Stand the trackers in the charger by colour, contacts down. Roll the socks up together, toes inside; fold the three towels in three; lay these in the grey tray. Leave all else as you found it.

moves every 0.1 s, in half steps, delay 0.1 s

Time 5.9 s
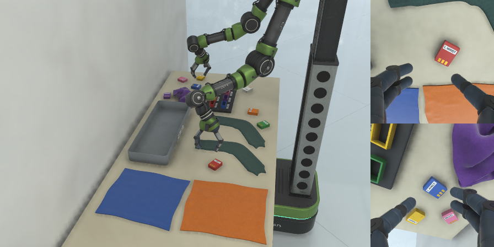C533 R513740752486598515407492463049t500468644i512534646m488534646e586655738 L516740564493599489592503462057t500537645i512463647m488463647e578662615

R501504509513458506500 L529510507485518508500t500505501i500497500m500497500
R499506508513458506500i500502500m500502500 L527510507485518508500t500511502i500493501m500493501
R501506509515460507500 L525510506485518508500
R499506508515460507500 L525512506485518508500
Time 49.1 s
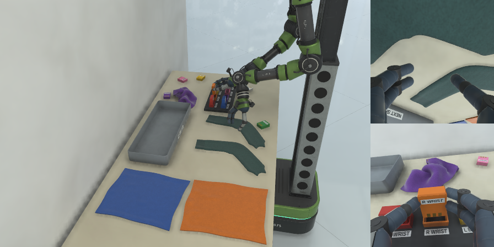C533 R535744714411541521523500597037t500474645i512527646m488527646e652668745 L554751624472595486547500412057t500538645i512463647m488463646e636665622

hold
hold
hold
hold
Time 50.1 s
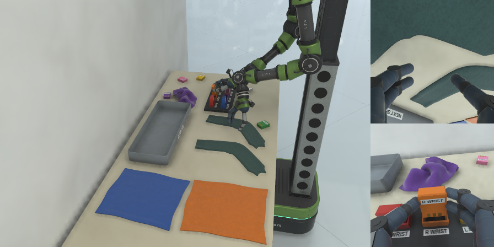C533 R535745714412541522524500597037t500474645i512527646m488527646e650668744 L554751624472595486547500412057t500538645i512463647m488463646e636665622

R500514500
R500514500
R501514498
R503514499
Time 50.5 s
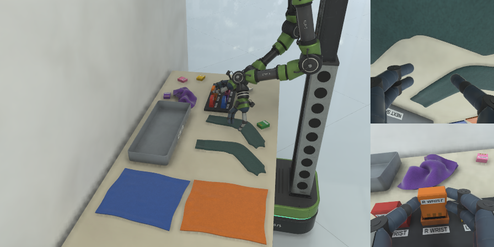C533 R534748714412541523525500597037t500474645i512527646m488527646e649668744 L554751624472595486547500412057t500538645i512463647m488463646e636665622

R502514501
R502512501
R500510500
hold
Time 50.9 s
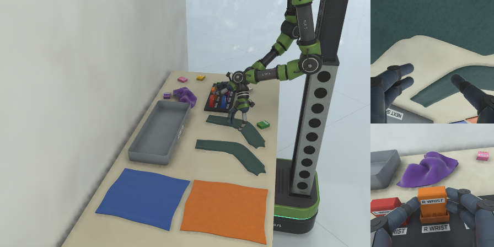C533 R535750714412541523525500597037t500474645i512527646m488527646e647669743 L554751624472595486547500412057t500538645i512463647m488463646e636665622

hold
hold
R502500501t500515496m500486496
Rt500507499i500493499m500493499
Rt500499500i500501500m500501500
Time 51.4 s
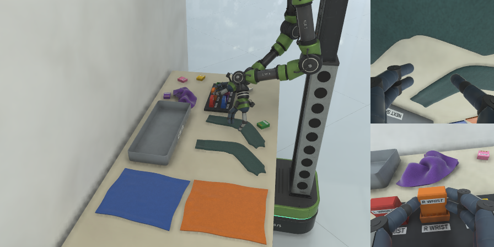C533 R535751714412541523525500597037t500474645i512527646m488527646e646669743 L554751624472595486547500412057t500538645i512463647m488463646e636665622

Rt500499500i500502500m500502500
Rt500498500i500503500m500503500
Rt500497500i500504500m500504500
Rt500497500
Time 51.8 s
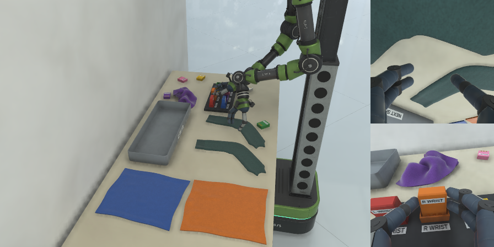C533 R535751714412541523525500597042t500471645i512530647m488530647e646669743 L554751624472595486547500412057t500538645i512463647m488463646e636665622

Rt500496500
hold
hold
hold
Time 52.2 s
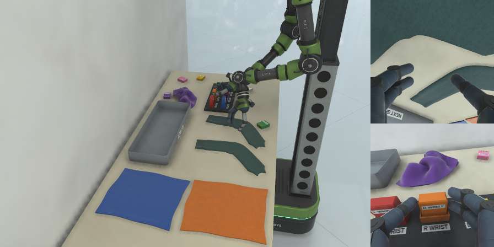C533 R535751714412541523525500597048t500467645i512533647m488532646e646669743 L554751624472595486547500412057t500538645i512463647m488463646e636665622

Rt500499500
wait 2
R502494501t500497500i500503500m500503500 L504500501
R502488501 L506500502
R504472501 L509500505
R506458502 L513500506
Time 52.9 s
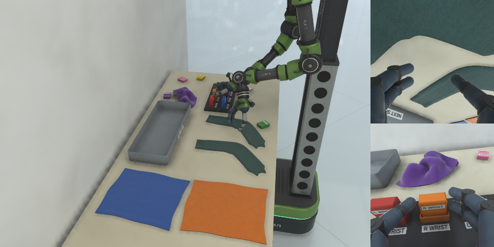C533 R535750714412541523525500597053t500465645i512534647m488534646e647669743 L554751624472595486547500412057t500538645i512463647m488463646e636665622

R506448508 L518500510
R505446518500502500500 L522500511
R498446537494512500500 L525500514
R494452553484522497500 L527502515
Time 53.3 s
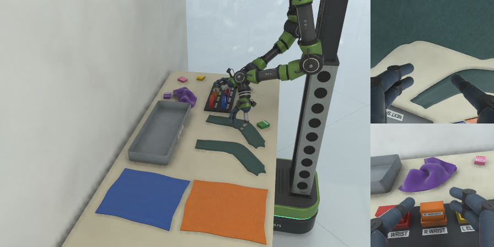C533 R535743715412541523525500597054t500464645i512535647m488535646e653668745 L557752626472595486547500412057t500538645i512463647m488463646e637665620

R489464561479530493500 L530502518
R489476561476534490500 L534502519
R487484561474536490500 L538502520
R487490559473536487500 L539502521
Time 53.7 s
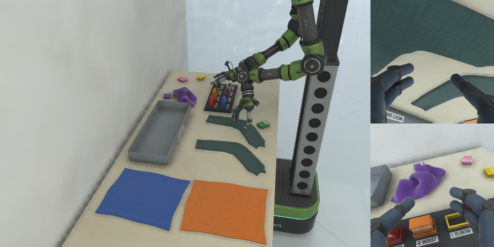C533 R534737724417547531539508592054t500464645i512535647m488535646e657667745 L561752628472595485547500412057t500538645i512463647m488463646e639664616

R486492556473534487500 L541504522
R486496556473534487500 L541504522
R486498556472534489500 L541504524
R486498556472534489500 L539502521
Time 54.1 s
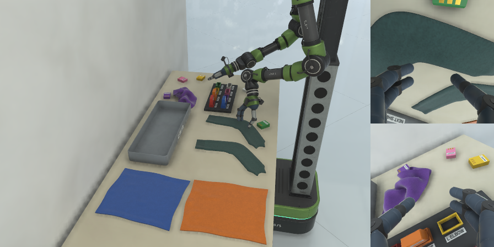C533 R532736733428558538557518580054t500464645i512535647m488535646e657667743 L568752632472595485547500412057t500538645i512463647m488463646e638663610

R486498556472534489500 L538502520
R486500556470534488500 L538502519
R486502556470532490500 L536502518
R486504556470532490500 L536502518
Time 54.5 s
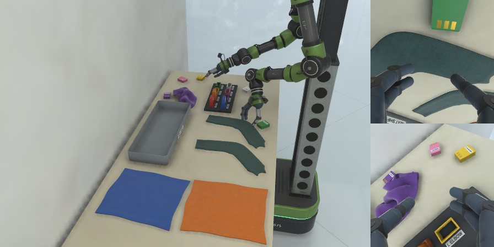C533 R530736742440569540572526564054t500464645i512535647m488535646e655667741 L574753635472595485547500412057t500538645i512463647m488463646e636662605

R486504556470532490500 L536502518
R486504556470532490500 L536502518
R486506556469532492500 L535502515
R486506556469532492500 L535502515
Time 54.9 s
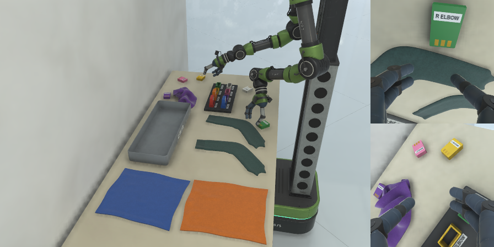C533 R528737751451579537584531544054t500464645i512535647m488535646e651668738 L580753638472595485547500412057t500538645i512463647m488463646e632661600

R486508556469532492500 L535502515
R486508556469530492500 L535502515
R489508555467530491500 L536502514
R489508555467530491500 L534504513
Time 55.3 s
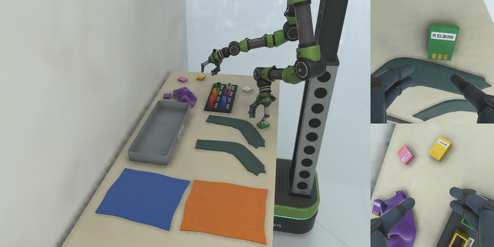C533 R526739760461587530592533523054t500464645i512535647m488535646e645669737 L585754641472595485547500412057t500538645i512463647m488463646e627661596

R489510555467530491500 L534504511
R486510556466530493500 L532504510
R488512557466528493500 L530504510
R489514555465528493500 L529504507
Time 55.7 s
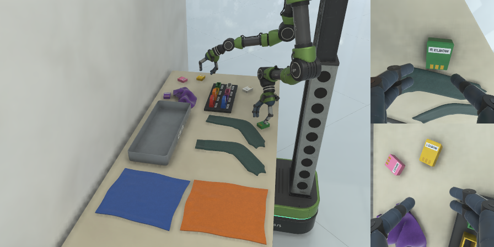C533 R524741769469593518595531500054t500464645i512535647m488535646e638669738 L591754643472595486547500412057t500538645i512463647m488463646e621661594

R487514555465528493500 L527506507
R487516555465528493500 L524506504
R488518557465526491500 L522510503
R489520555465526491500 L518512502
